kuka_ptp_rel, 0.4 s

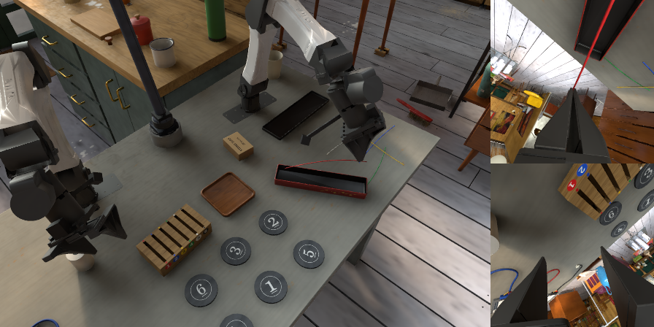R joints -16 -25 130 43 74 19, 316 -312 119, 57 11 -81, 39 83 39, 75. L joints 6 12 96 34 106 41, 513 275 129, 61 22 -76, -58 78 -24, 1. Camera 794 -313 771, -52 42 -74, 64 77 -2

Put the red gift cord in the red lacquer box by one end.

L: PTP_REL {A1 -0.04, A2 2.82, A3 12.18, A4 -17.03, A5 -0.43, A6 -1.62}
L: GRIP(1.2)
